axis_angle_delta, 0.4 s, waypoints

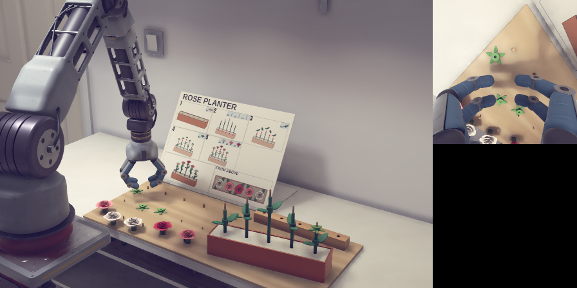R 734 146 51, 0 0 -100, 75 -66 0, 31, tips 19 -24 131, 18 23 131, -18 24 131, -18 -23 130. Base. Camera -416 -927 802, 76 53 -37, 57 -82 0

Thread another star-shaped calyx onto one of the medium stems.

position: 0.2 3.1 -1.1; rotation: 0.07 -0.04 -1.00 4.6; thumb: 0.0 0.0 0.0; index: 0.0 0.0 0.0; middle: 0.0 0.0 0.0; ring: 0.0 -0.1 0.1
base: 0.0 0.0 0.0
